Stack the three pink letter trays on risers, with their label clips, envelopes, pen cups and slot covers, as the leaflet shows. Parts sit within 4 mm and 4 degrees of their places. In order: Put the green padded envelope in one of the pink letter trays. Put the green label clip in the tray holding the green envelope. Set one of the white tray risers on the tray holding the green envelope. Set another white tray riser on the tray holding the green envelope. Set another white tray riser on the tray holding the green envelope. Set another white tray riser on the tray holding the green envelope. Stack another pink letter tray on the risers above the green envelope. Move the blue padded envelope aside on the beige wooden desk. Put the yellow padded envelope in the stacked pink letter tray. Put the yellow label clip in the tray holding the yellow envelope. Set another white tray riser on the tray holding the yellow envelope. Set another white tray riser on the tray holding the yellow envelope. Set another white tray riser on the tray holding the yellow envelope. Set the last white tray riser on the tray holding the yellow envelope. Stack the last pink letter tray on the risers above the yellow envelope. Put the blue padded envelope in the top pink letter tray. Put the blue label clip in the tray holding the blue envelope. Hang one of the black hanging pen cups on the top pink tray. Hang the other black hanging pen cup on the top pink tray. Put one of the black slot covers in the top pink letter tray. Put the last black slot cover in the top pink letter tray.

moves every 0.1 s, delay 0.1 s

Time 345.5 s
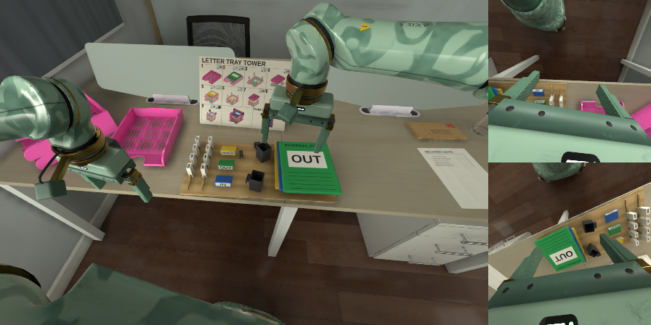C551 R526586332500600499404500526110e583526289 L434598309501600500404501527110e369542276 E515551

hold
R499500499
R495501497499501502500
R488503493497503506500
R480505488495505510500 L500499499
R473506484492506513500e500516503
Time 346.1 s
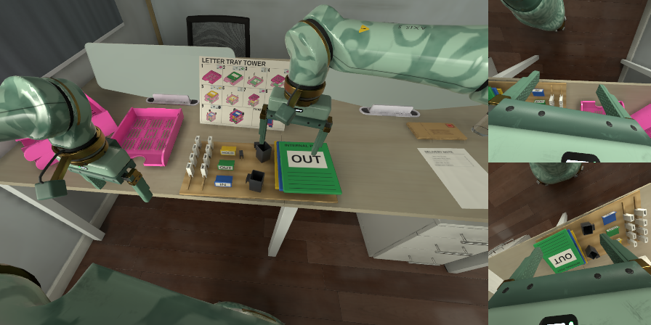C551 R523587331496600497404497528110e584527289 L434598309501600500404501527110e369543276 E515551

R466505480489508516500e501519502
R459502475486511520500e502525502
R455496472482514522500e502531501
R453489470478516525500e503536499
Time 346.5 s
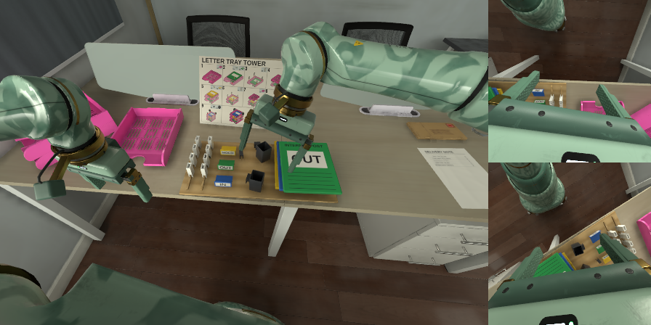C551 R509589322472595484411481542110e584536290 L434598309501600500404501527110e369542276 E515551

R452480470474518527500e503540497
R455470473468519528500e503544494
R461459477462520528500e502547491
R470449485457521529500e502551487
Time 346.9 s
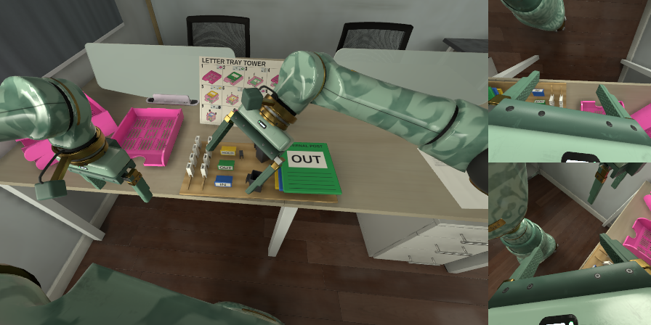C551 R489581310434566464435474572110e585552289 L434598309501600500404501527110e369542276 E515551

R482442494451520530500e501553482
R498439506446517531500
R515436520445515533500
R533436532448514537500
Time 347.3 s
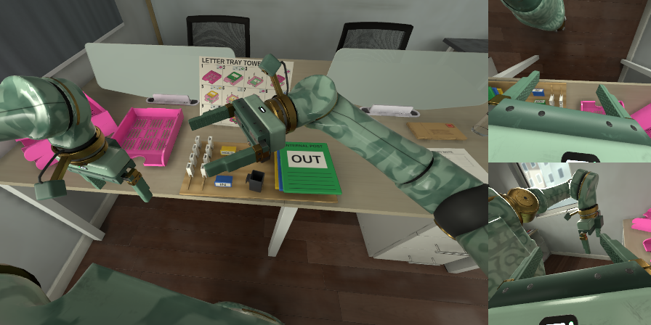C551 R480560306409511461462508592110e585574282 L434598309501600500404501527110e369542276 E515551

R553441544451516541500
R574457552451516542500
R592480554450514543500e492546453
R605506551450512544500
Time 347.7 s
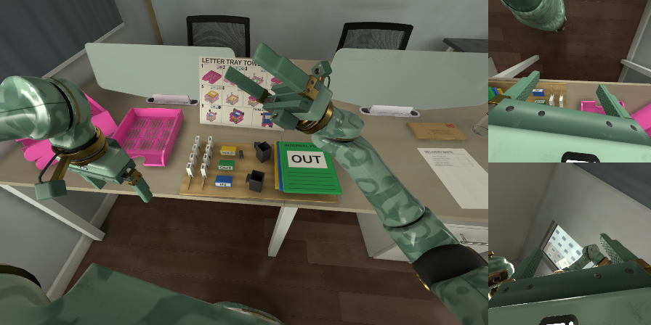C551 R502532325422437507459559570110e583596266 L434598309501600500404501527110e369542276 E515551

R611532543451509543500
R612554530453507544500
R606572514456506544500
R595583496459505542500
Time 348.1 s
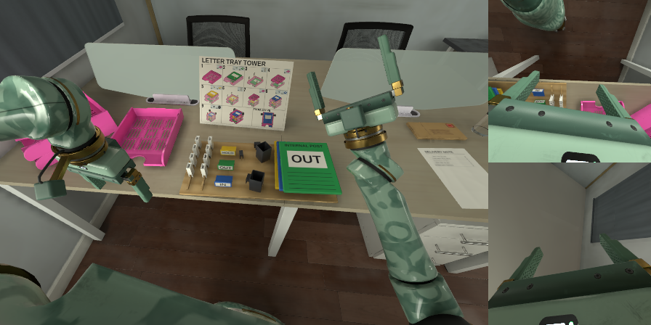C551 R549543344472432568425560529110e580611243 L434598309501600500404501527110e369542276 E515551

R584589480462504541500
R570587466465505538500e484508440
R559580455468506532500e483504445
R548566452472506522500e487499454
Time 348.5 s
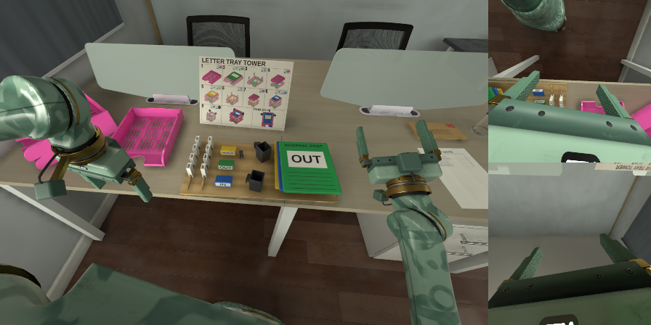C551 R586581338505476597402517510110e576617216 L434598309501600500404501527110e368542276 E515551

R541553453474507513500e492496463
R536543453476507507500e494495469
R530536453477506505500e496495473
R525530454480505504500e497494476
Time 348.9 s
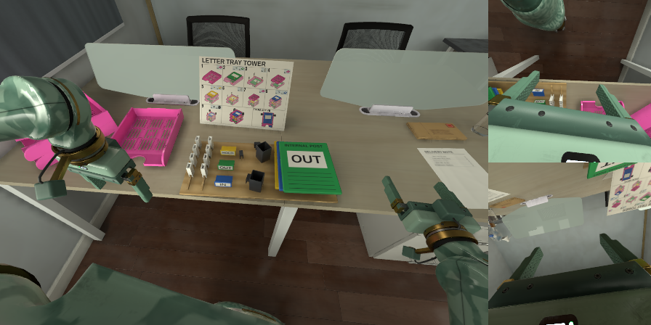C551 R604605317516517597401498516110e573616198 L434598309501600500404501527110e369542276 E515551

R521525457482504503500e497493479
R517520460484504503500e498493482
R514515464486504502500e499494484
R511511469488503501500e500495487
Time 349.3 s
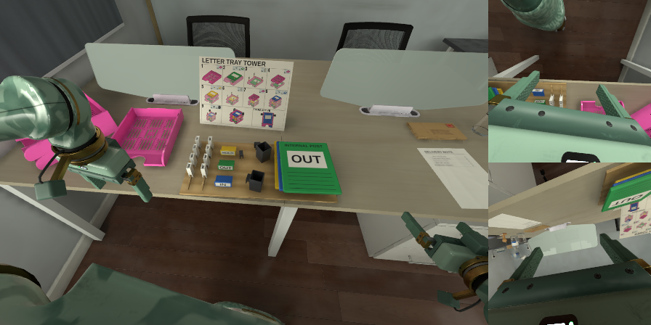C551 R613617299519544588403498523110e572613188 L434598309501600500404501527110e369542276 E515551

R508508475491502501500e500496490
R506506482493501501500e500497493
R504503489496501500500
R501501495498501500500
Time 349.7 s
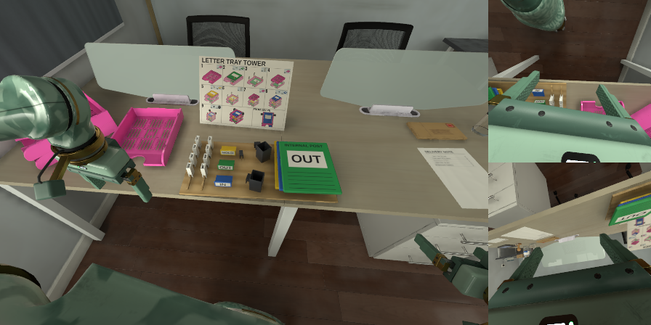C551 R617621288521556580403500526110e572611183 L434598309501600500404501527110e369542276 E515551

hold
hold
hold
L500500501
